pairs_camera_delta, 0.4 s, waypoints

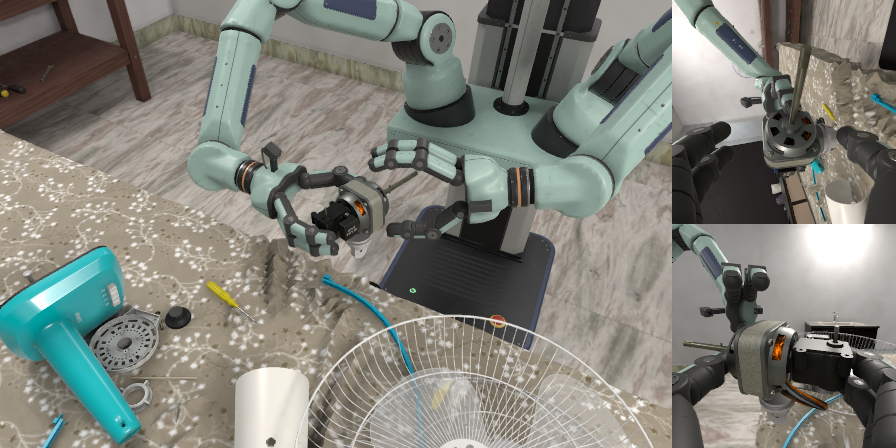R 18 -15 830, 85 34 -40, -52 62 -59, 110, tips 0 -67 176, 15 69 178, -15 63 178. L 88 -45 825, -95 5 29, 23 75 62, 120, tips 0 72 177, 15 -70 178, -15 -71 178. Camera 777, -1 -73 -68

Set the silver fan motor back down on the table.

R: position x=+1 y=-2 z=-1 rotation rx=+0.1 ry=+0.2 rz=+0.0 grip=-15 thumb thumb_x=+0 thumb_y=+32 thumb_z=-2 index index_x=+0 index_y=-28 index_z=+0 middle middle_x=+0 middle_y=-28 middle_z=-1 | L: position x=+56 y=-4 z=-17 rotation rx=+0.0 ry=+0.1 rz=+0.1 grip=+1 thumb thumb_x=+0 thumb_y=+1 thumb_z=+0 index index_x=+0 index_y=+0 index_z=+0 middle middle_x=+0 middle_y=+0 middle_z=+0
